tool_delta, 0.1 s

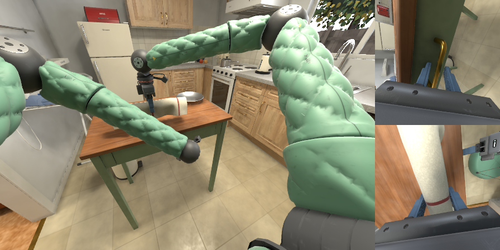R -184 271 574, 0 100 0, 41 0 -91, 52. L -69 454 501, -36 53 77, 22 85 -48, 32. Base. Camera 1240, 0 55 84, 100 0 0

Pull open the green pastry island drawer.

R500500499500500500490 L500500500500500500488 B500500500
